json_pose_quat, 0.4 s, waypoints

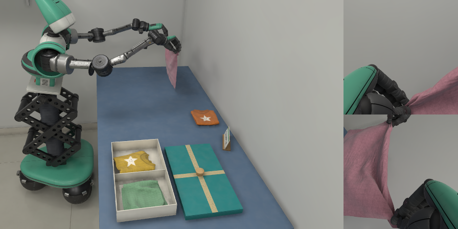R 779 -154 344, 67 0 -74, 32 90 28, 0, tips 12 49 121, 21 45 124, 3 53 129, -13 47 122, -27 49 109. L 779 153 337, 67 0 -74, -74 14 -66, 0, tips 16 -38 125, 20 -52 126, 5 -49 126, -13 -47 122, -27 -49 110. Base. Camera 325 -1895 990, 22 82 -52, 97 -22 7
{"right": {"position": [0.779, -0.154, 0.344], "rotation": [0.350, 0.206, 0.911, 0.077], "gripper": 0.000, "thumb": [0.012, 0.049, 0.121], "index": [0.021, 0.045, 0.124], "middle": [0.003, 0.053, 0.129], "ring": [-0.013, 0.047, 0.122], "little": [-0.027, 0.049, 0.109]}, "left": {"position": [0.779, 0.153, 0.337], "rotation": [0.270, -0.613, 0.704, -0.234], "gripper": 0.000, "thumb": [0.016, -0.038, 0.125], "index": [0.020, -0.052, 0.126], "middle": [0.005, -0.049, 0.126], "ring": [-0.013, -0.047, 0.122], "little": [-0.027, -0.049, 0.110]}, "base": [0.000, 0.000, 0.000]}

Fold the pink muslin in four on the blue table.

{"right": {"position": [0.744, -0.158, 0.290], "rotation": [0.344, 0.207, 0.912, 0.078], "thumb": [0.020, 0.078, 0.102], "index": [0.018, 0.026, 0.113], "middle": [0.005, 0.035, 0.119], "little": [-0.028, 0.049, 0.109]}, "left": {"position": [0.747, 0.156, 0.272], "rotation": [0.263, -0.615, 0.707, -0.227], "thumb": [0.021, -0.080, 0.100], "index": [0.019, -0.029, 0.114], "middle": [0.005, -0.035, 0.118]}}
